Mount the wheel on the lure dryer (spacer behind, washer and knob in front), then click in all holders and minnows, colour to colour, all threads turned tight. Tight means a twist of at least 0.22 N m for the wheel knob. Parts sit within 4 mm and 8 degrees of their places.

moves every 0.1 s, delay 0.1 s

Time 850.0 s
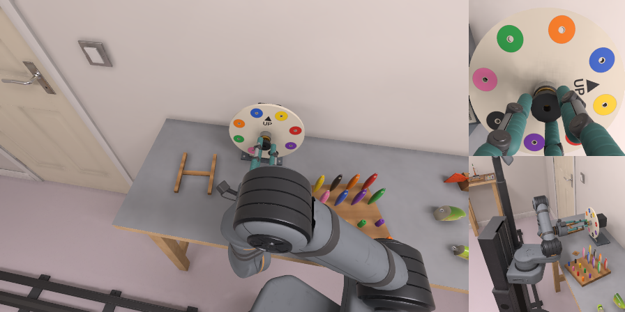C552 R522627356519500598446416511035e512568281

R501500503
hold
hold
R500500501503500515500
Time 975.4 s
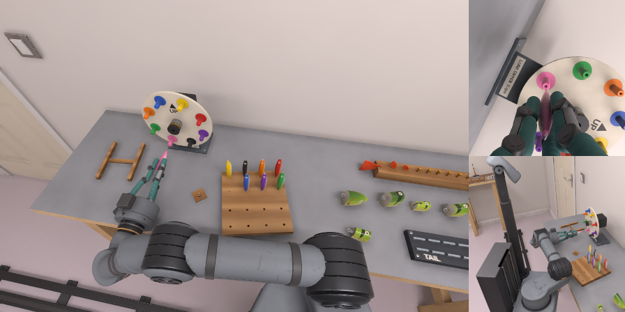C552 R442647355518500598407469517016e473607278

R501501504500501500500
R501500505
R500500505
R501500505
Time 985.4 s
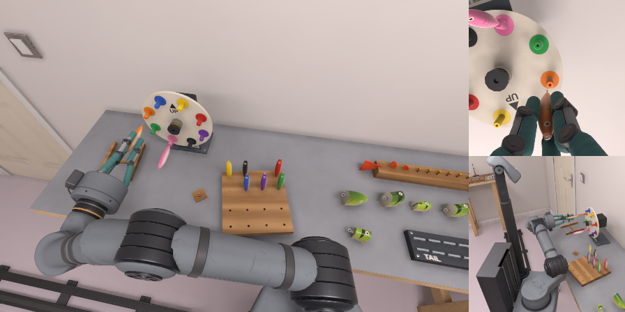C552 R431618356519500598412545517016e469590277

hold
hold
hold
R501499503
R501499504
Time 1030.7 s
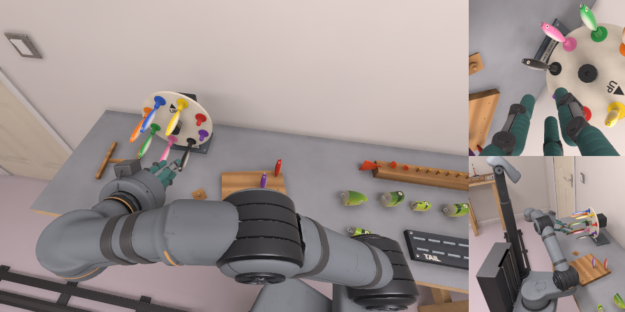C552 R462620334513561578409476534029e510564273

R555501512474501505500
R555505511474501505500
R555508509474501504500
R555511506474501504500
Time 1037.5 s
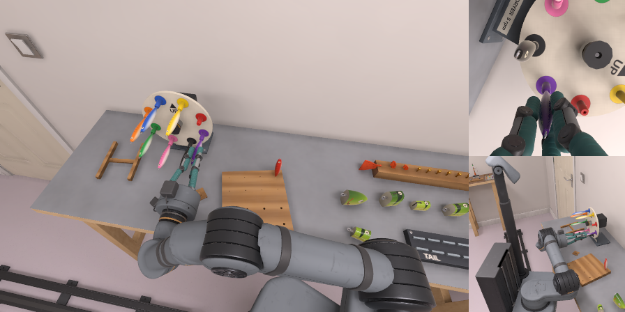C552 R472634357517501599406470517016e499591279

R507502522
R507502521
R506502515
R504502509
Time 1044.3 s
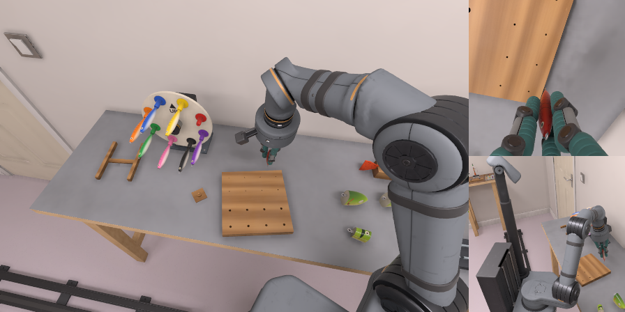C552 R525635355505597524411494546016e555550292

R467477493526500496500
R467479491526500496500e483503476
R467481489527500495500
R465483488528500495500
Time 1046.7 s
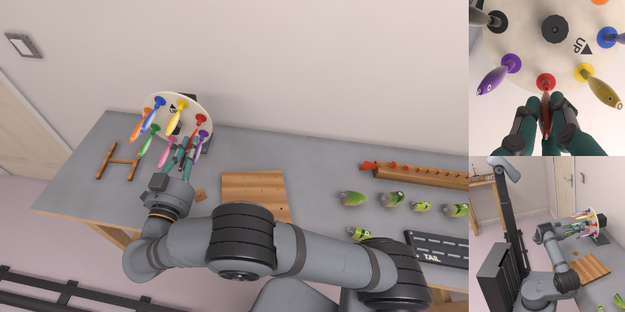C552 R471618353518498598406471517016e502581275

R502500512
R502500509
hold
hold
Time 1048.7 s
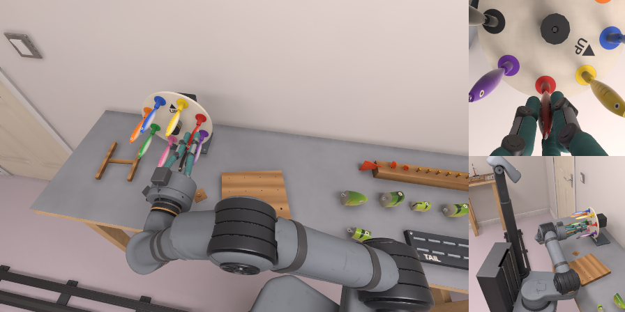C552 R471618356518498598406471516018e503581277

hold
R500500500
hold
R499500496
R498500489
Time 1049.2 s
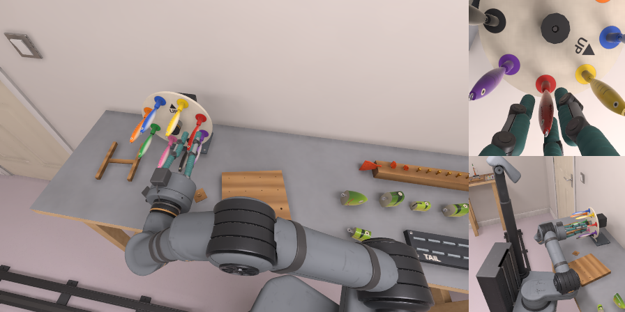C552 R472618356518498598406471517029e503581277

R496500478
R494501467
R492497461
R493491462
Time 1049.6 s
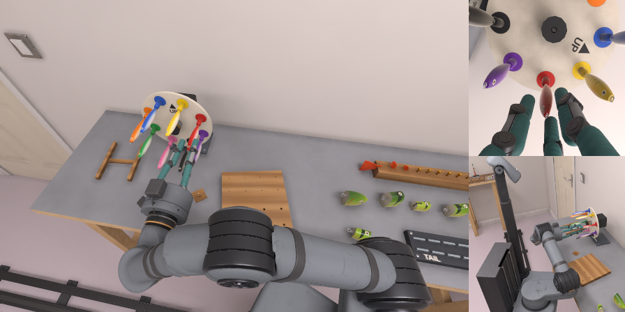C552 R470618347518498598406471516029e501581272

R495488470
R497490480
R498494490
hold
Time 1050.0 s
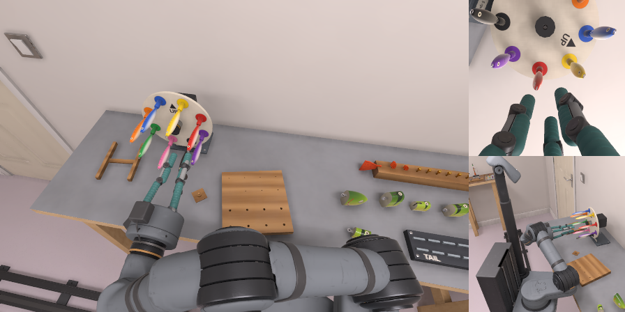C552 R467614333518499598406471516029e500578265

R500500500
hold
hold
hold
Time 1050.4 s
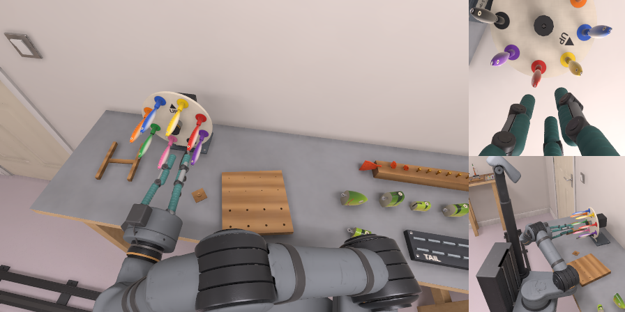C552 R467614332518498598406471517029e499578264

hold
hold
hold
hold
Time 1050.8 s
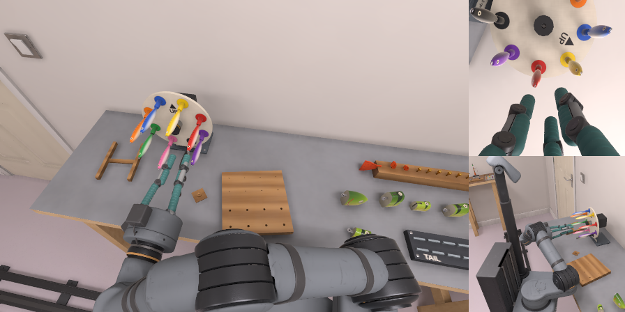C552 R467614332518498598406471517029e499578264

hold
hold
hold
hold
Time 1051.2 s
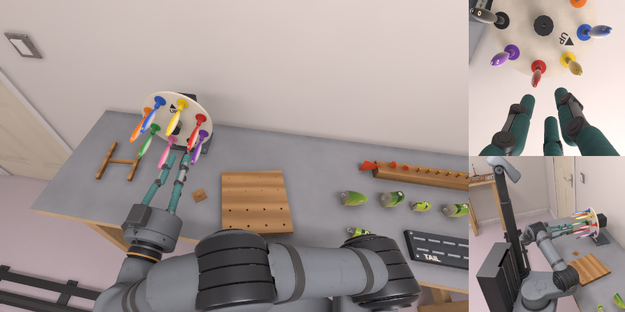C552 R467614332518498598406471517029e499578264

done
